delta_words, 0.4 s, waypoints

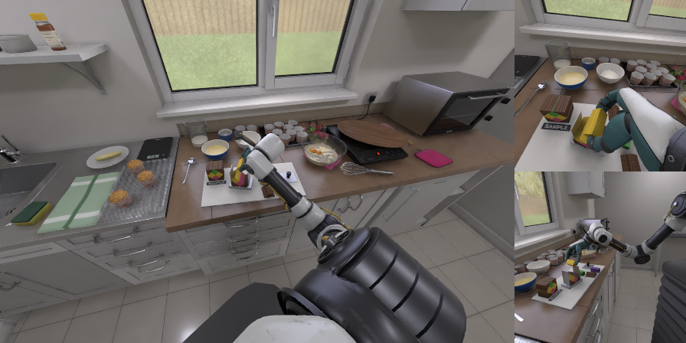R -59 474 550, -50 86 6, 11 0 99, 53, tips 15 10 125, 23 78 125, 7 78 126, -10 41 61, -22 40 55. Base. Head -40 43. Camera 1527, 0 69 72, 100 0 0

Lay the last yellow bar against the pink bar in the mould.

R right 1 down 14 tipaway 0 close 15t500504500i500498500m500498500r500500500l501500500 B500500500
